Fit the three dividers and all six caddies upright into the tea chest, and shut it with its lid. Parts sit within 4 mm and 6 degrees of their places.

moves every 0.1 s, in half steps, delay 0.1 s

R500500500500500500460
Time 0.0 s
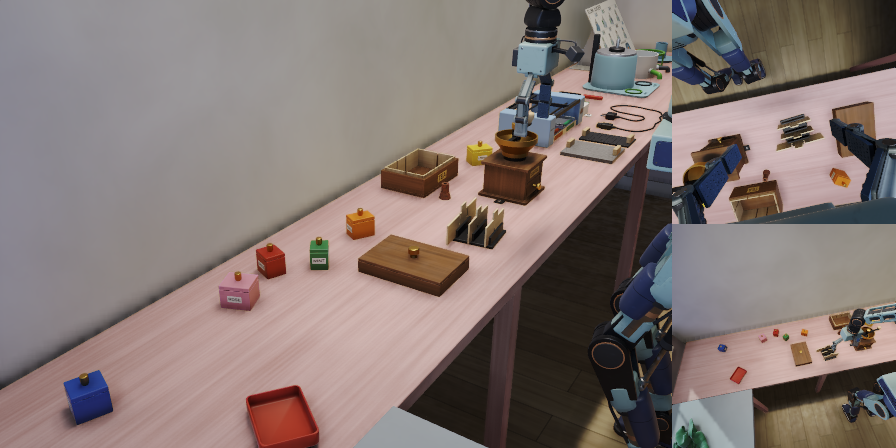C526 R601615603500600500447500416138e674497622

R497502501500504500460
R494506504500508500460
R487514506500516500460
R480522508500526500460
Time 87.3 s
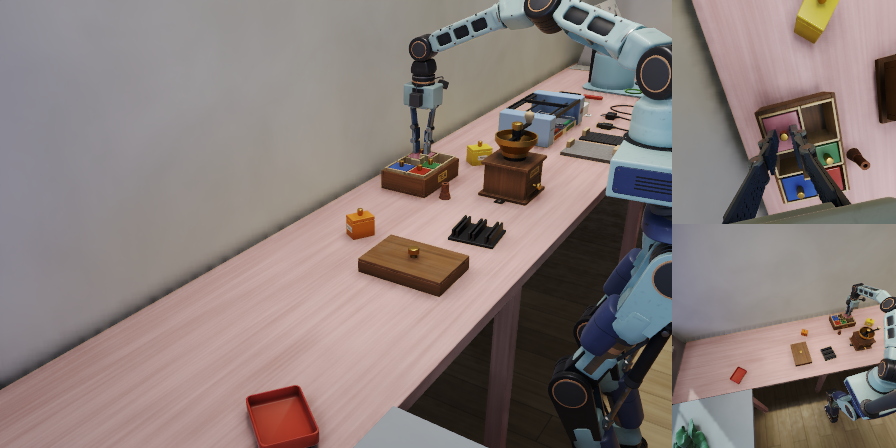C526 R555663715499600499582500443022e623563668

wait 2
R500488500
R504472501
R522450510500508500500
R542438519500520500508
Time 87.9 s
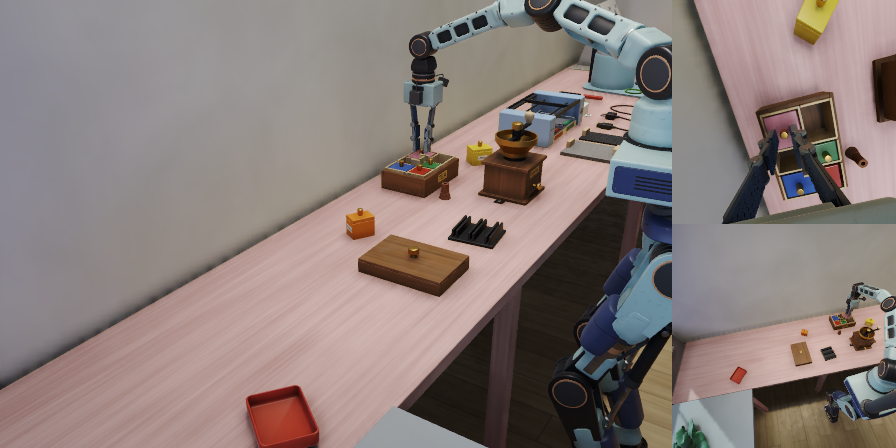C526 R556659716499600499582500442022e625559668

R562444528500528500500
R574462530500534500500
R577478534500536500500
R577486536498534499500
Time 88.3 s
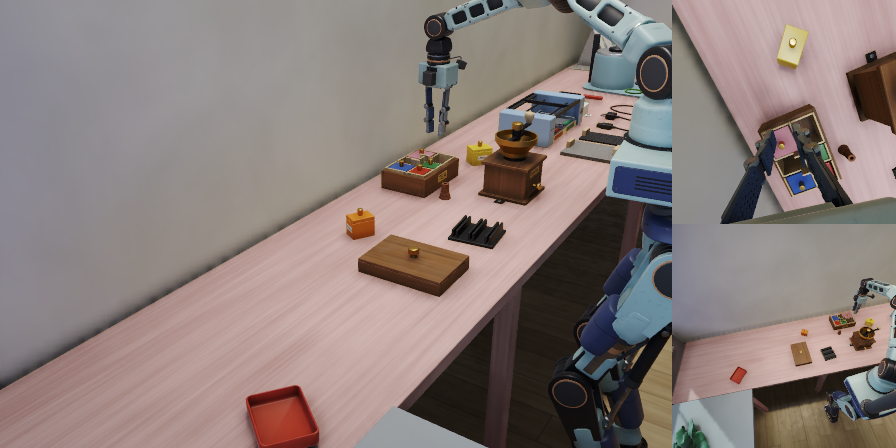C526 R570648722499600500566501425030e636548669

R575498535498534499500
R577510536501536498500
R577514536501536498500
R577518536500534500500
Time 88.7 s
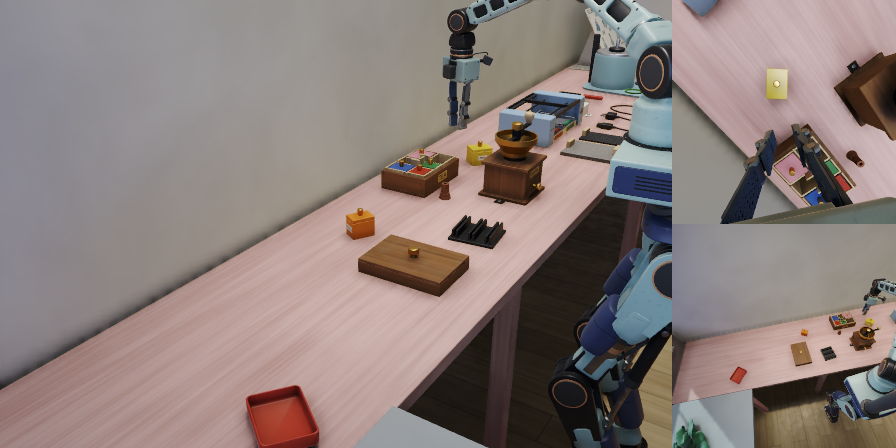C526 R586649729499600500545500411030e644546671

R571526534500532500500
R558532527500528500500e529516514
R533532516501516498500
R514528507501506498500
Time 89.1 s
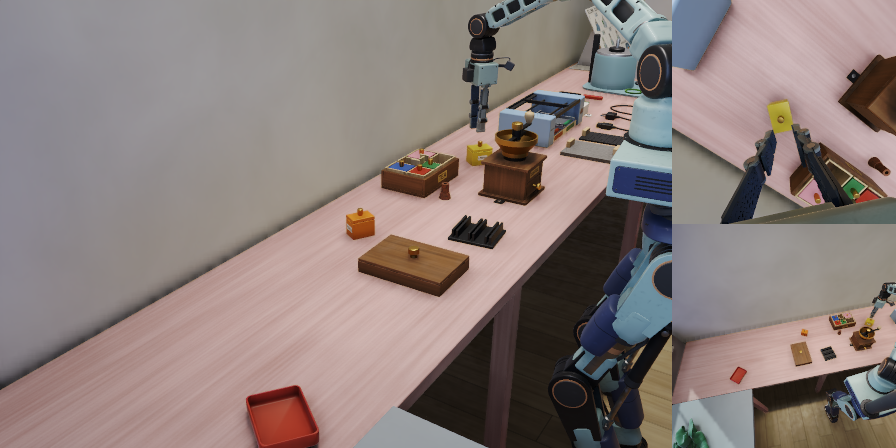C526 R601654736499600500523500403030e650548673

R500518500
R500508500
hold
hold
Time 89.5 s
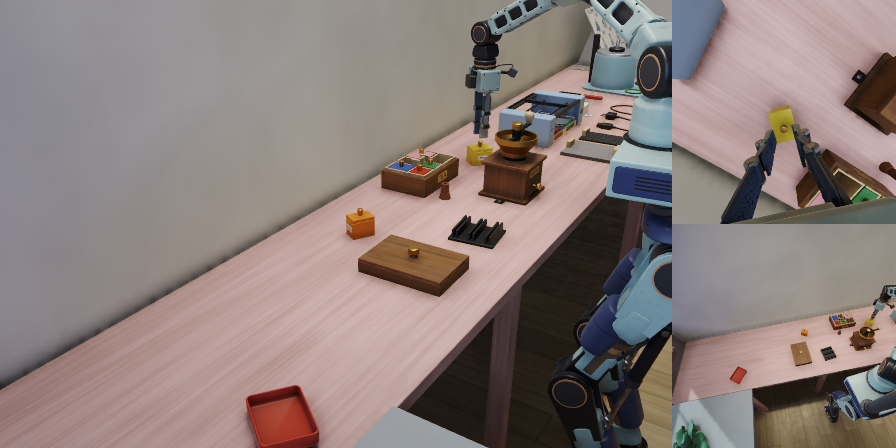C526 R601658737500600500522500403030e650550674

hold
R499514502
R499528502499498502500
R500534500
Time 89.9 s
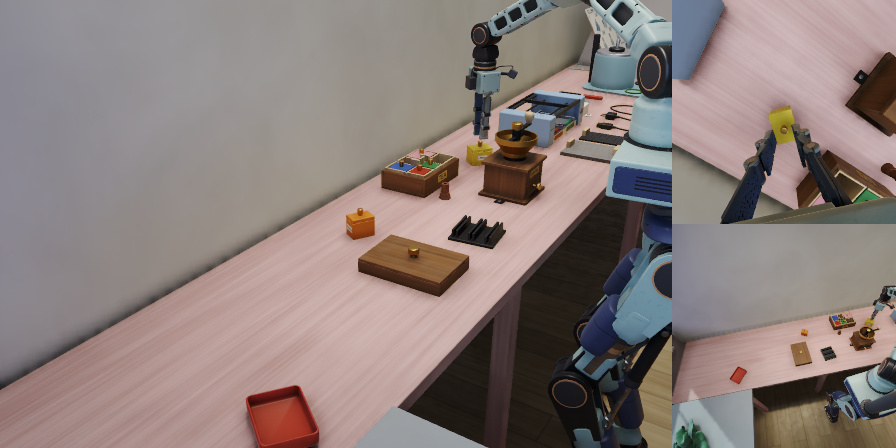C526 R601661737499600500523500403030e649551674

R500530500502500501470
R498520499
R498512499
R500504500
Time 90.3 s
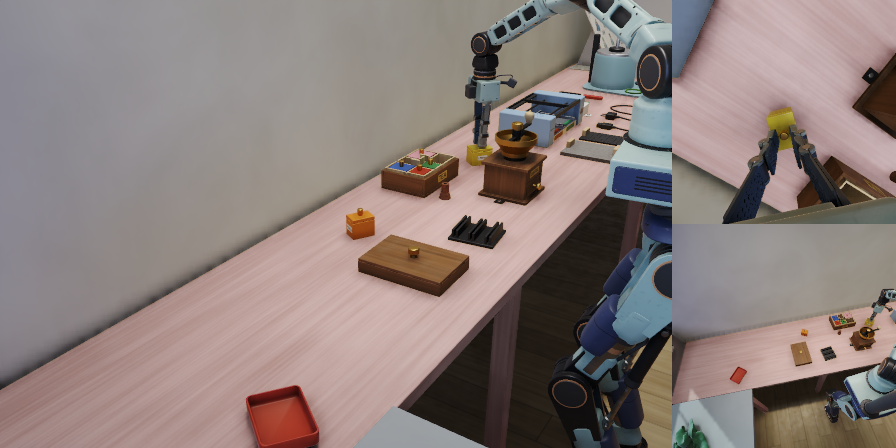C526 R601665737499600501523501403013e649553675

hold
hold
hold
hold
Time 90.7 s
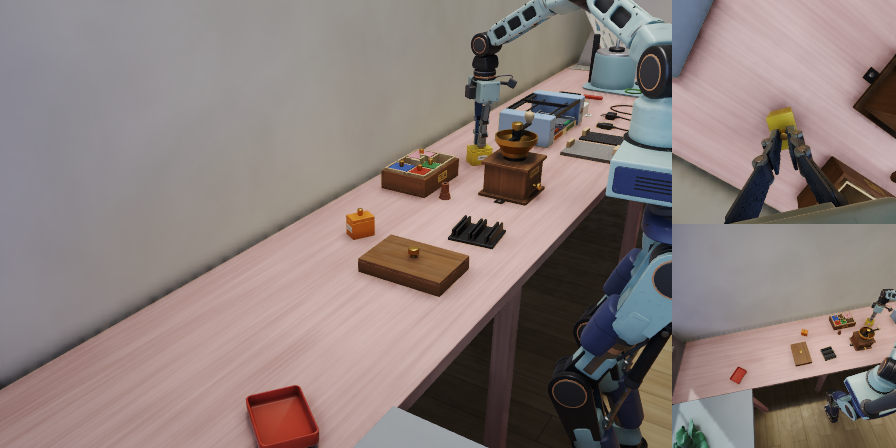C526 R601665737499600501523501403012e649553675

R500488500500498500500
R497472497500496500500
R482448485500488500500
R466430471498480499500
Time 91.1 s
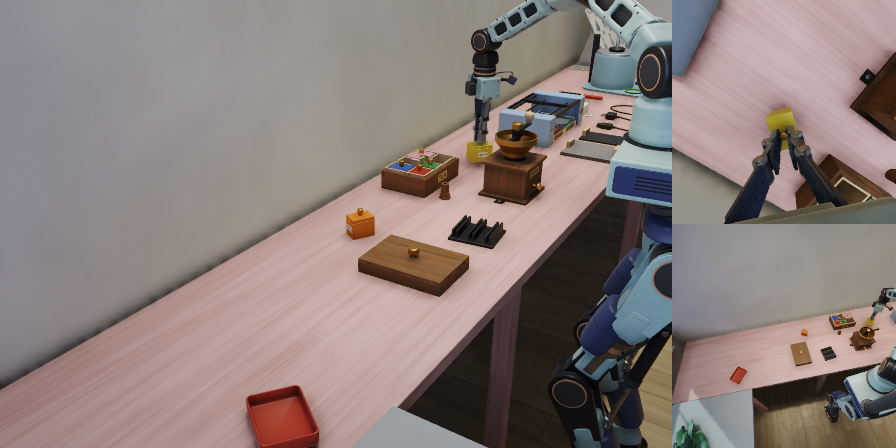C526 R600660735499600501527501404012e649550674

R451426459498472499500
R444432455500468500500
R441438451500466500500
R441446450498466499500
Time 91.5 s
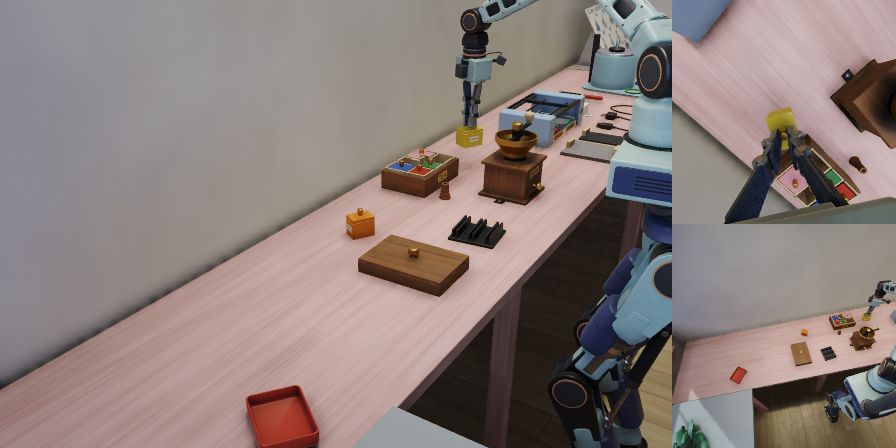C526 R588645726499600501548501412012e646540668

R441454450498464499500
R442464448500464500500e484484486
R443478446500466500500
R445492446500466500500
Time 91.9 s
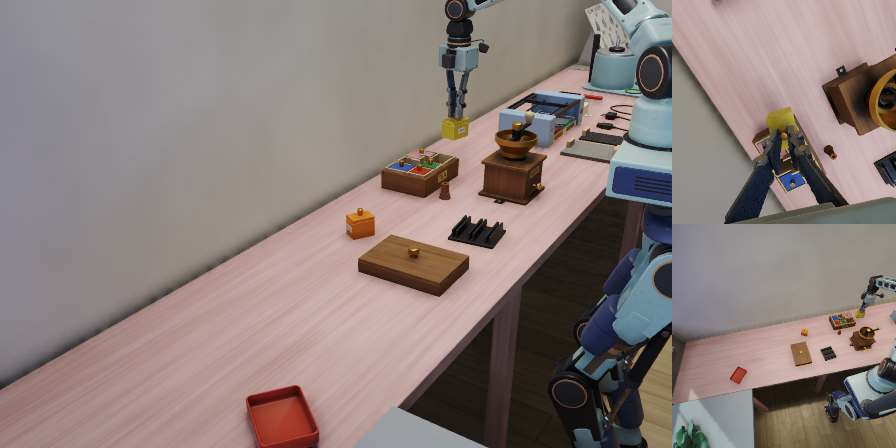C526 R575637714499600500570501428012e642536664

R453514454500470500500
R464532464500476500500
R480534478497488501500
R492526493
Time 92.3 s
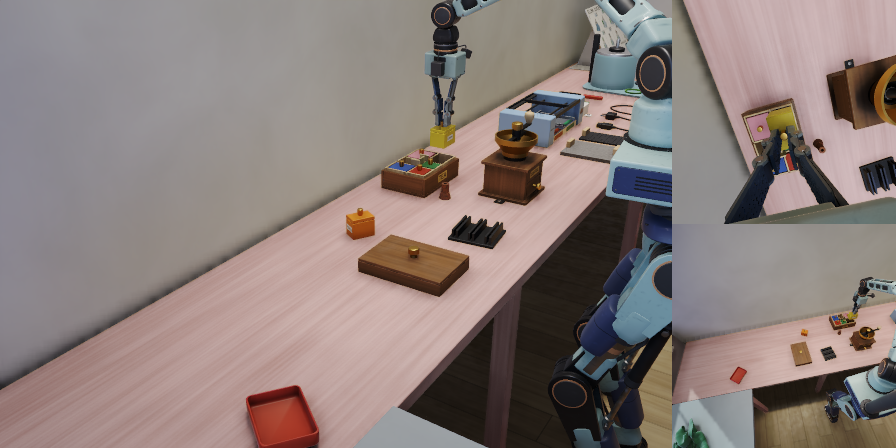C526 R567642706500600500581500442012e637538664

R500516500
R502508501
hold
hold
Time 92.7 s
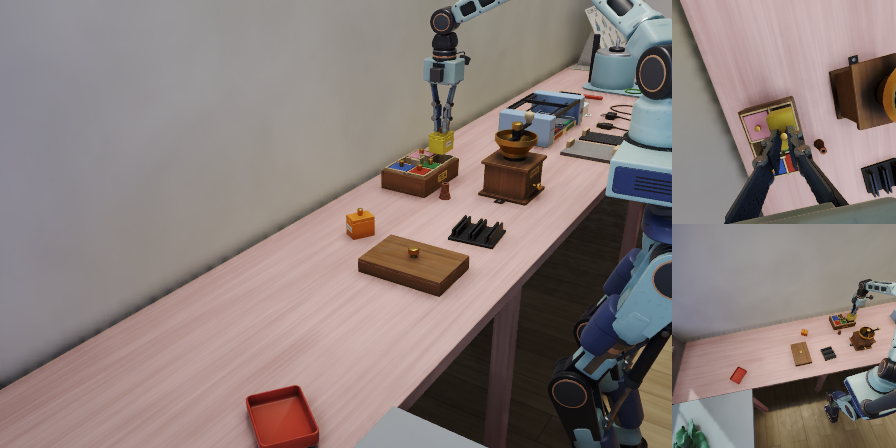C526 R568644706499600499581500441012e637539664

hold
R500508500502498501500
R502518501502496501500
R502526501500496500500
R500528500
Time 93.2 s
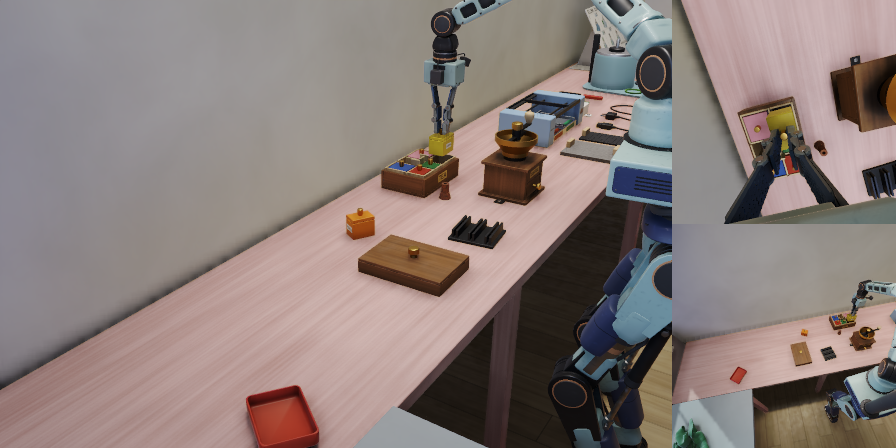C526 R568646706499600500582501443012e637540665

R500530500
R499530502
R500536500
R500540500
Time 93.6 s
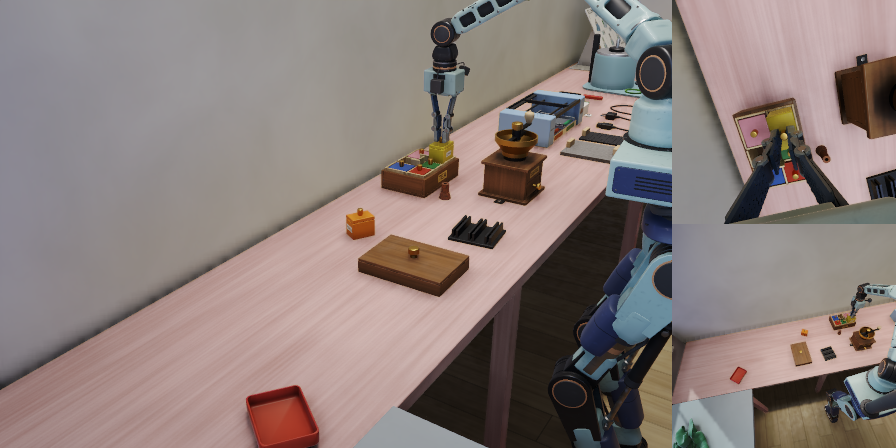C526 R568653706499600500582501443012e636544667

R500540500
R500538500
R497528501
R498518499
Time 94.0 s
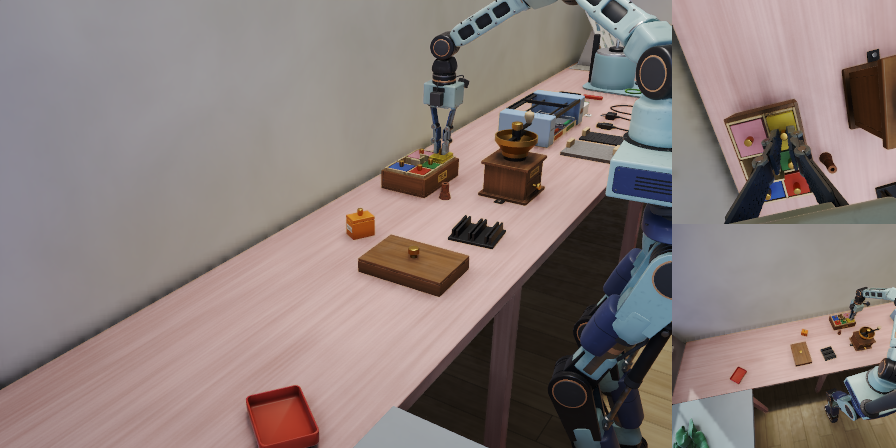C526 R568662706499600500582501443012e634548668

hold
hold
R500500500
hold
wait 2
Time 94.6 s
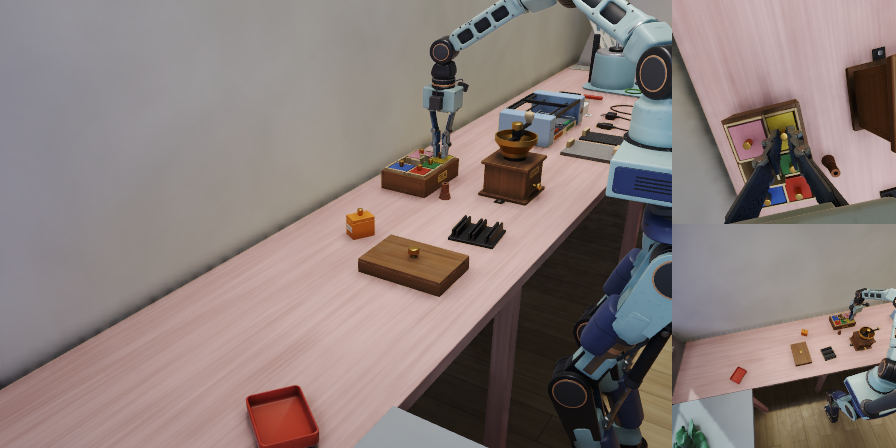C526 R567663706499600500582501443012e634548668

R500500500500500500510
hold
hold
hold
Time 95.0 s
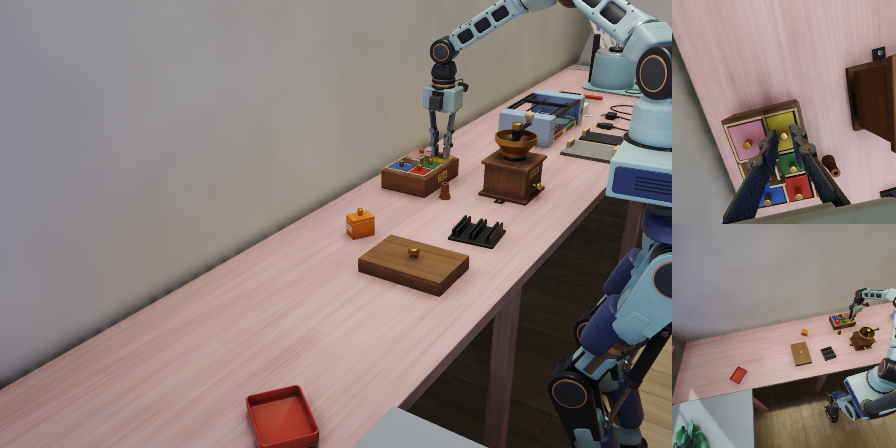C526 R567663706499600500582501443022e634548668

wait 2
R500484500
R498468495500498500500
R481454470500490500500
R463450442500480500508
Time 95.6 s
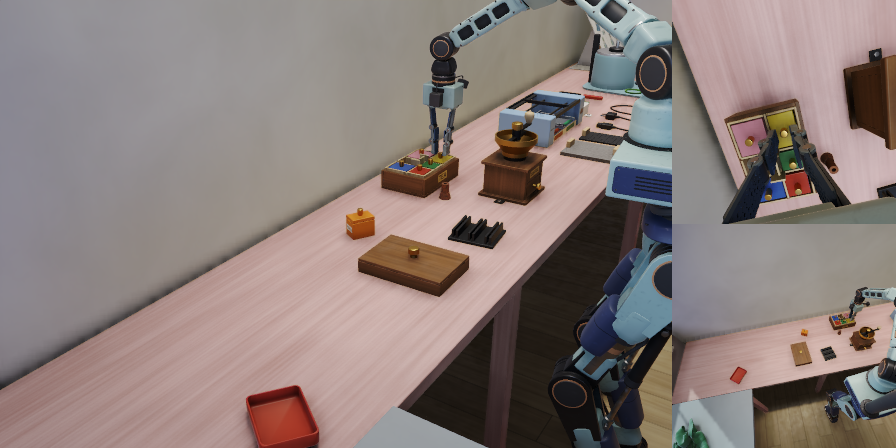C526 R567658705499600500583501444022e634544666

R447462422500474500500
R441478414500472500500
R436490410500470500500
R436496410500468500500
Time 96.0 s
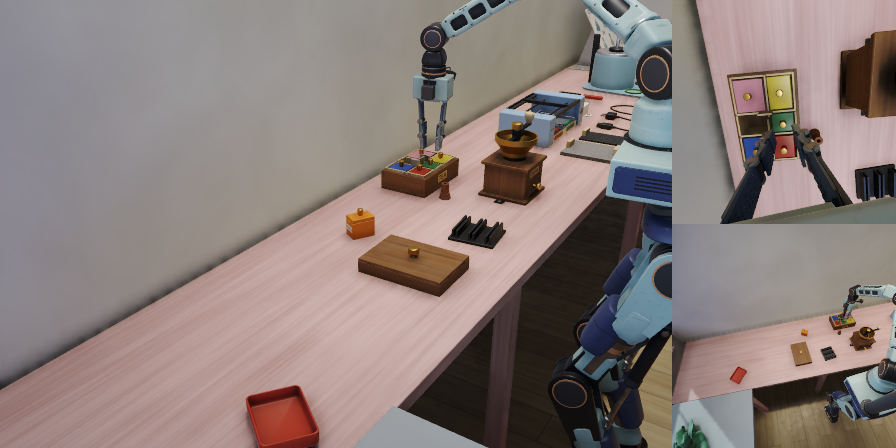C526 R555651688499600500592501462030e628539660

R435500407500468500500e457508478
R435502407498470499500
R437502408498470499500
R438500410500470500500
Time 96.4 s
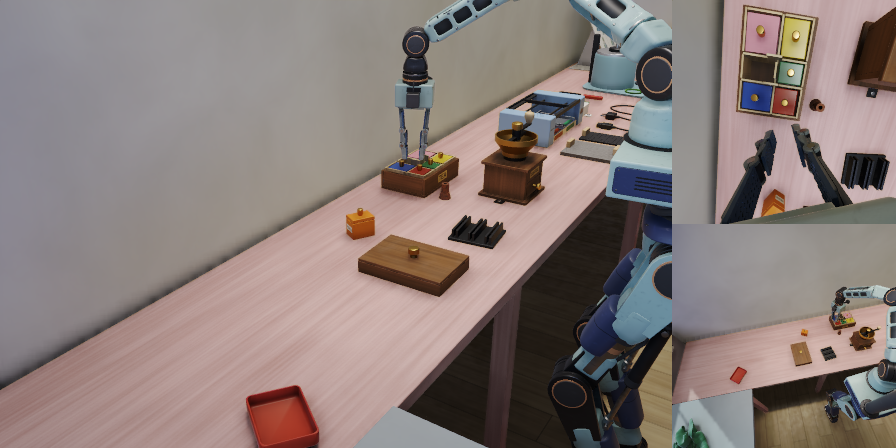C526 R541651668499600499599501485030e618541654

R438498406500468500500
R439498408500468500500
R438498406499470502500
R439498408500470500500
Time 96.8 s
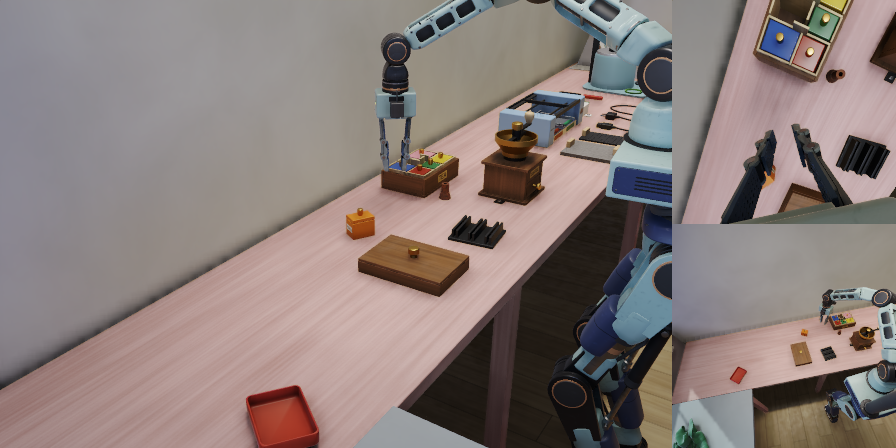C526 R528651647500600500600500509030e607544646

R438502406500468500500
R439508408500470500500e450534457
R441514414499472502500e451540457
R449522423499474502500e455542459
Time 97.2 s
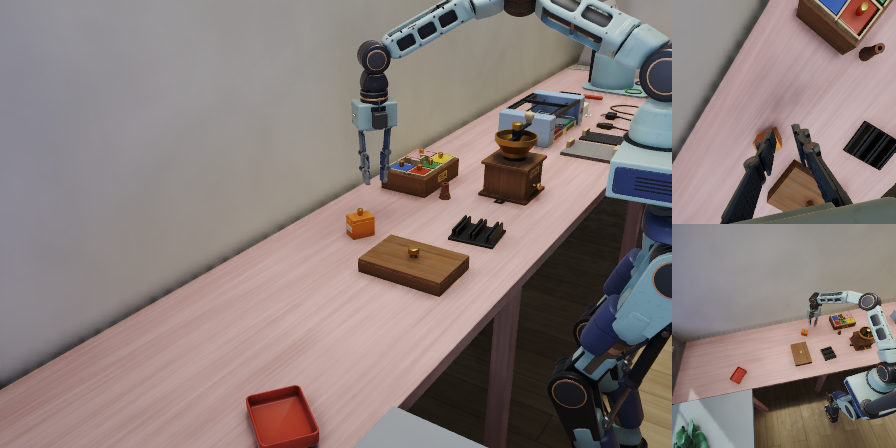C526 R514651627500600499595500531030e595551636

R469528451499484502500
R486528480499494502500
R495520496499498502500
R498510499
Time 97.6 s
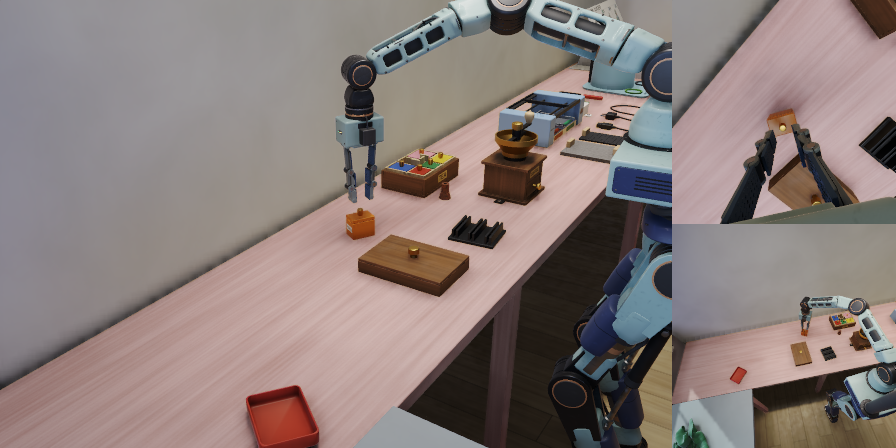C526 R509657618500600499591500541030e590557632

hold
hold
hold
hold
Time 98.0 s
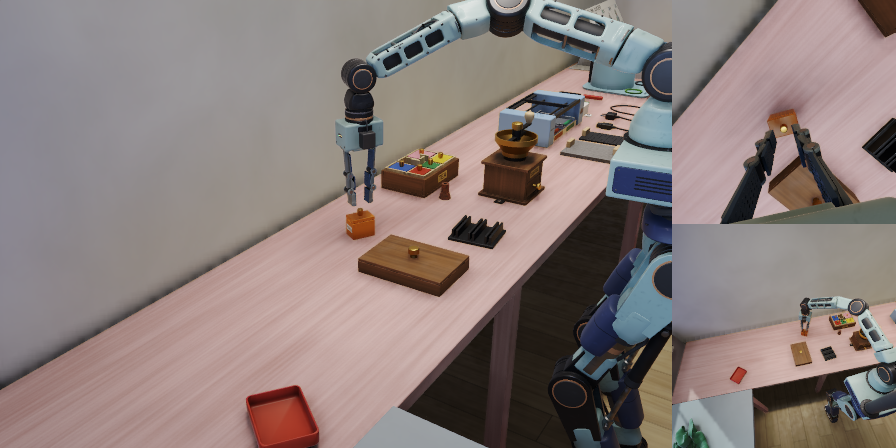C526 R508658618499600499591501541030e590557632

R500514500500504500500
R500526500501506498500
R500534500
R499530502502502501470
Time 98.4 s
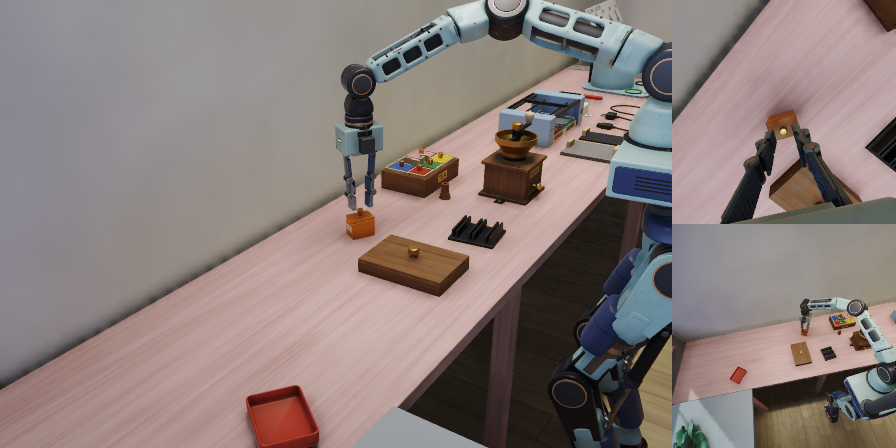C526 R508662618500600499592500539030e589560631

R499522502
R500512500
hold
hold
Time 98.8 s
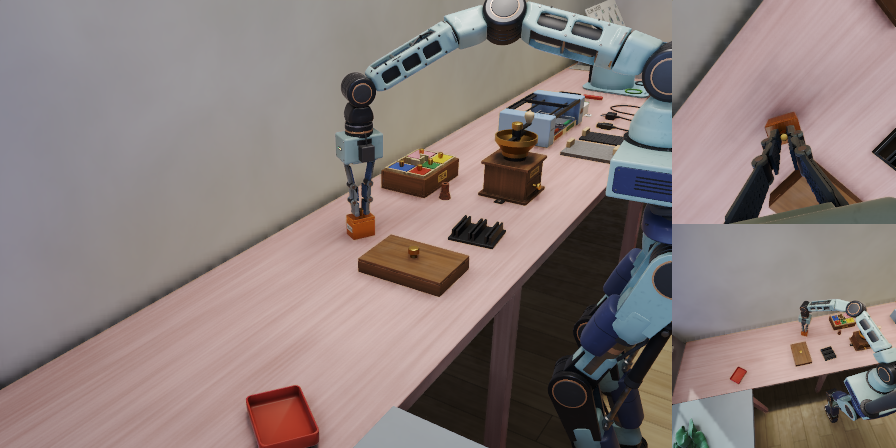C526 R508666618500600500592500538013e589561631

hold
hold
R501484503500502500500
R503466510500504500500
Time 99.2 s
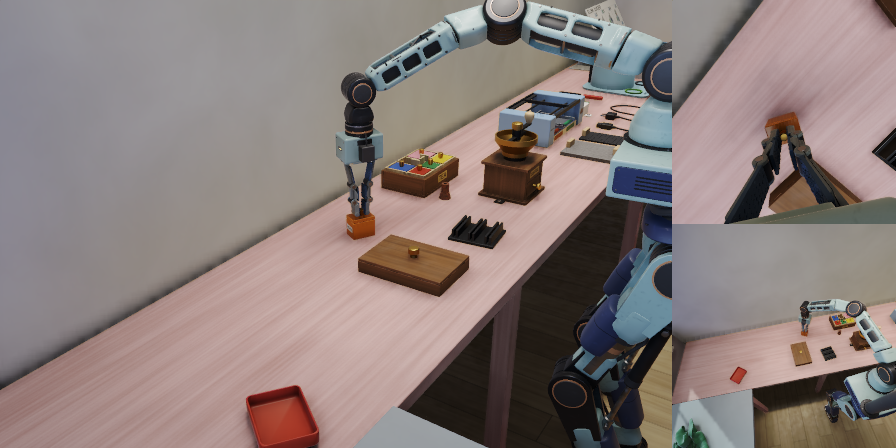C526 R509665618500600500593500538012e589560631

R515448535500512500500
R530444564498522499500
R539450588498530499500
R541464595498532499500
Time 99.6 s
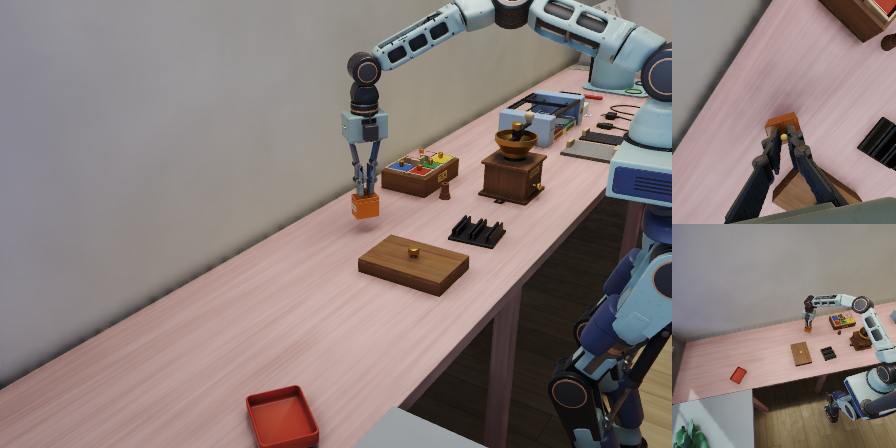C526 R514653631499600500597501524012e596551638

R543474600500534500500e545474546
R544476603500534500500e544480543
R546478599501534498500e542484538
R546476599501534498500
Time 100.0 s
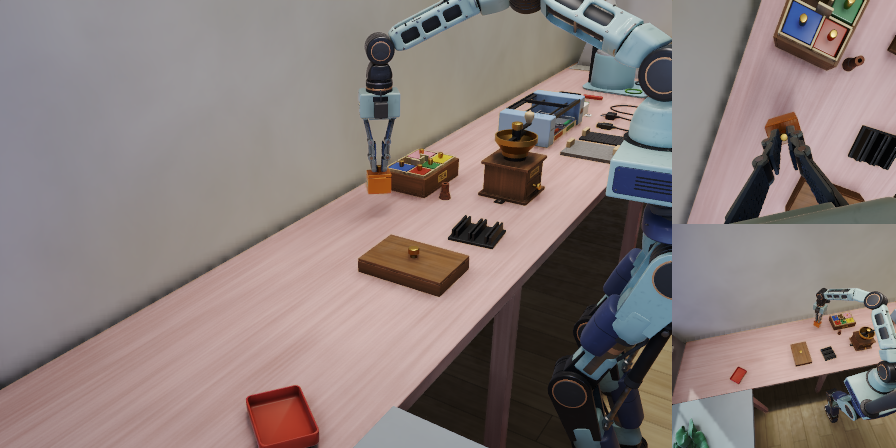C526 R523648653499600500600501498012e606546647

R546476597500534500500
R546474599502534501500
R548474600503534499500
R546478597501534498500
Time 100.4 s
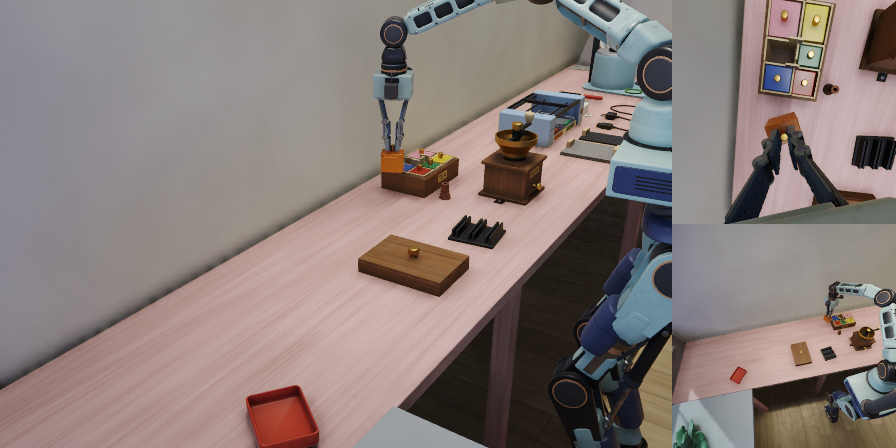C526 R534642674499600500596501472012e615543653

R546480599500534500500
R548484600500534500500
R546494593501532498500
R538506584503528499500e517526525
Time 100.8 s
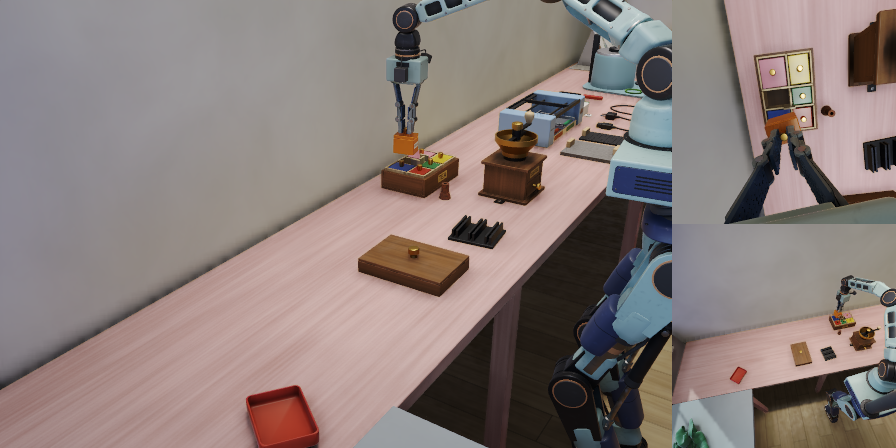C526 R544639696500600500586500449012e620545659

R526520554503518499500e510526520
R512528521e503516510
R499522502502502501500
R498512499
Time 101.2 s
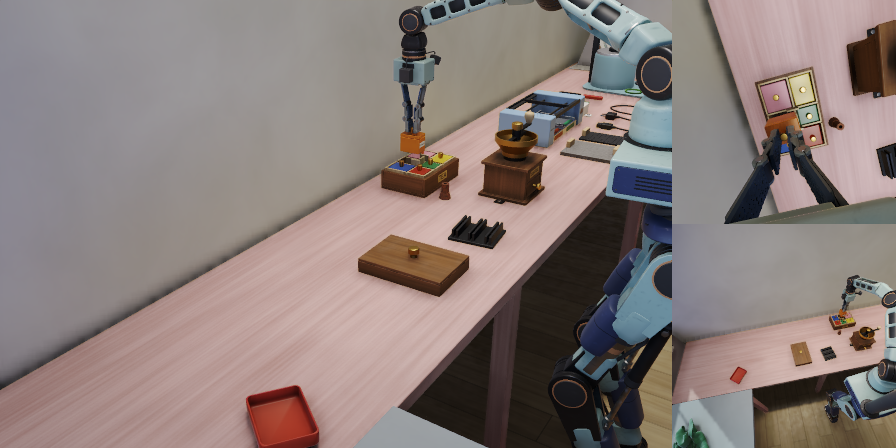C526 R547644703500600501581500442012e621549662

R500504500500500500500
hold
hold
R498506499497502501500
R497514501
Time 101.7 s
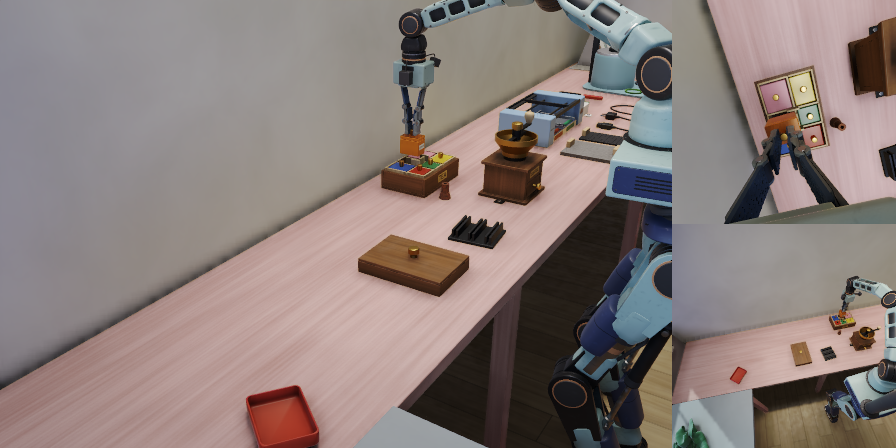C526 R547644703500600500581500442012e621550662

R499524502
R500528500
R500530500
R500532500
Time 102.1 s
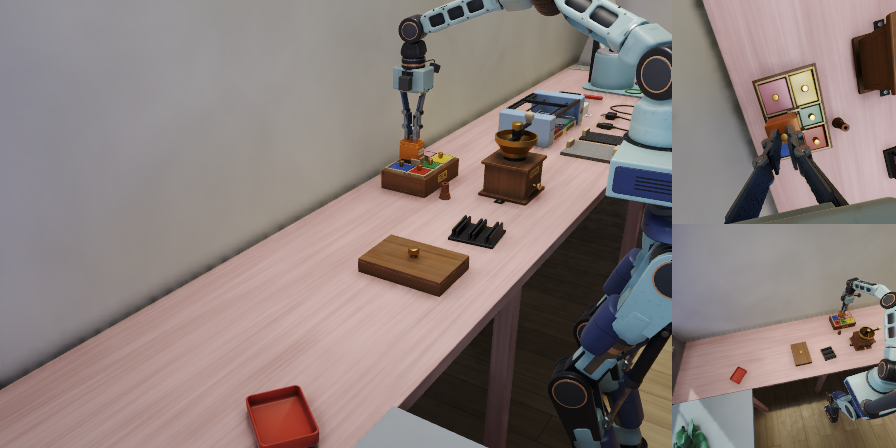C526 R547650703499600499581500441012e620553663

R498536499
R498538499
R500540500
R500538500
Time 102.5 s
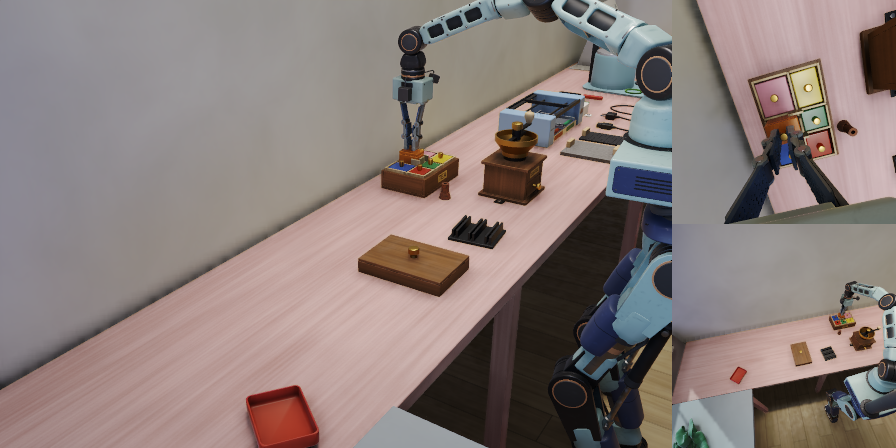C526 R547658703500600499581500441012e619557664

R500528500
R500518500
R500508500
hold
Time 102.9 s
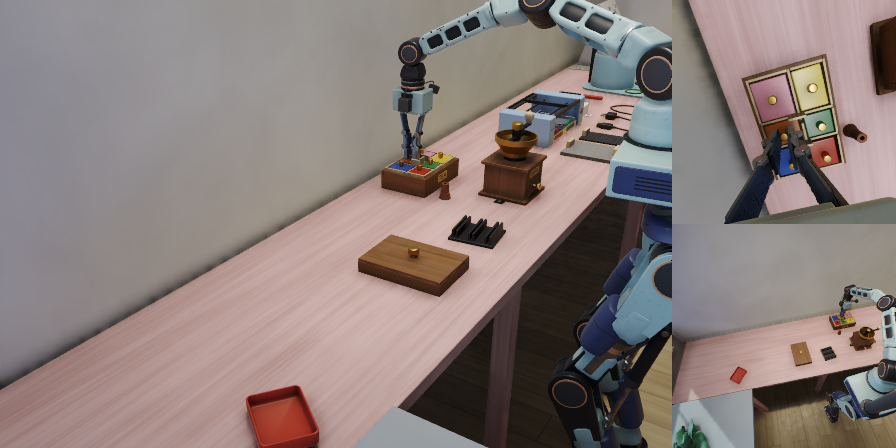C526 R547663703499600499581500441012e618559664

hold
R500502500500500500510
hold
hold
R500500500
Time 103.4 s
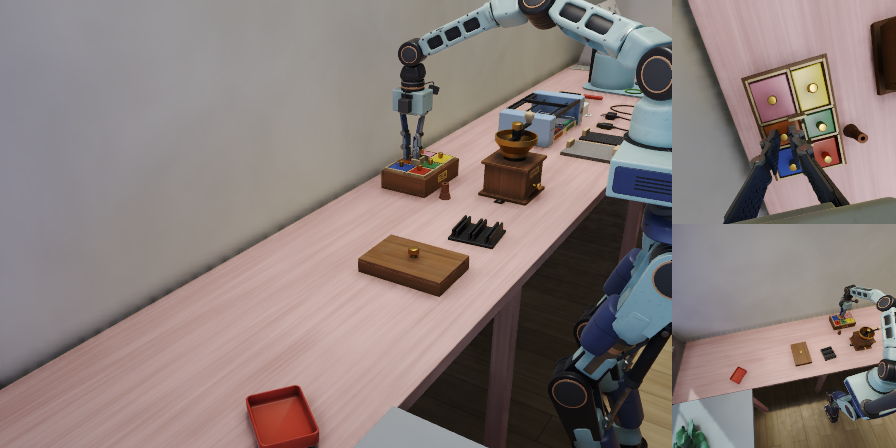C526 R547663703500600499581500441022e618560664

hold
hold
R500482500
R500464494
R498452463
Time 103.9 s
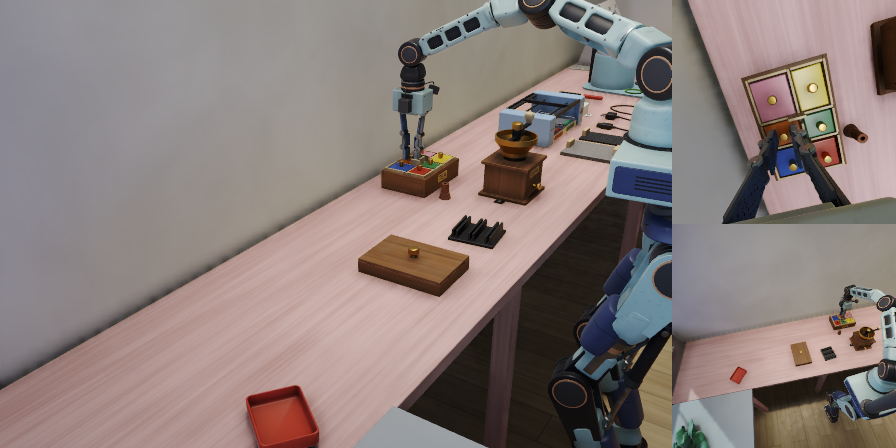C526 R547661703499600500581500441022e619557663

R494456428500500500522
R492466404
R491482395
R491492388e495456471
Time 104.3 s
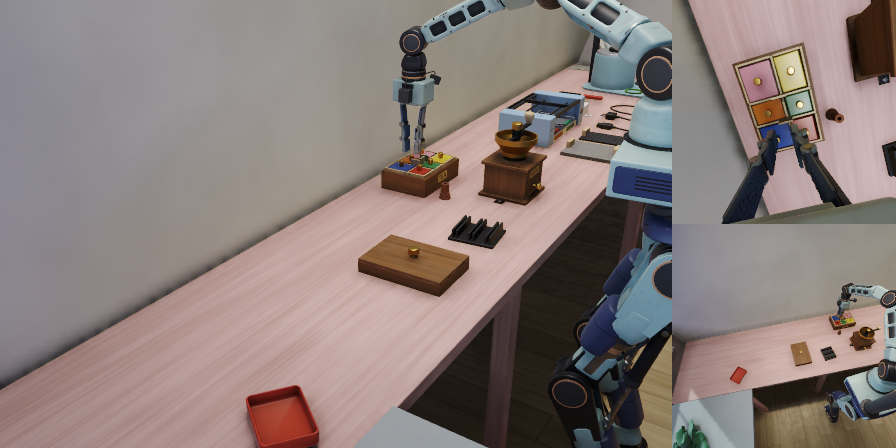C526 R545653687499600500581501441035e620543657

R491498388
R490502390
R491504388498498499500
R491504388
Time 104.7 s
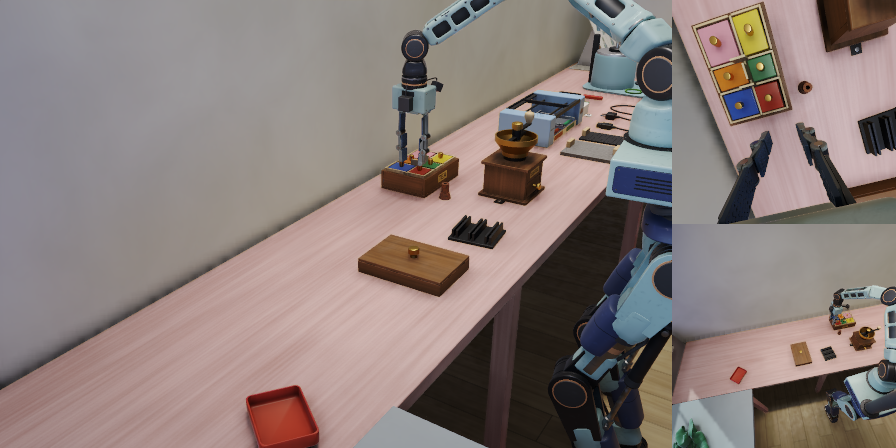C526 R543652662499600500581501441044e617535650

R489504392
R489504392
R490504390
R491502387e474490459
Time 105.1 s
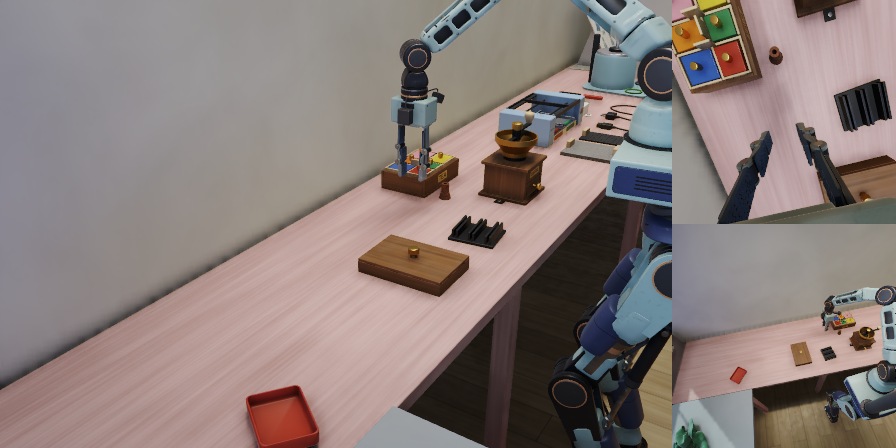C526 R541653638499600500581500442044e612531640

R491500388500498500500e474492459
R492500391
R491498387
R491498388
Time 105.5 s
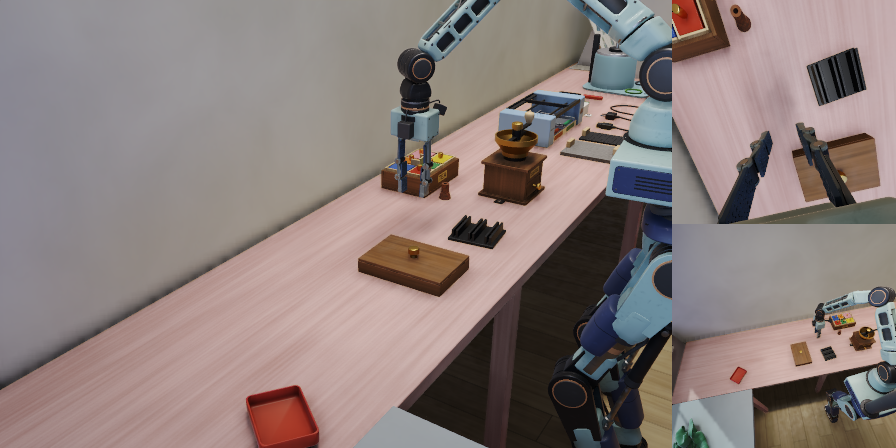C526 R539653613500600500582500442044e606528629

R490500390
R492504391
R492508391
R492516395498498499500
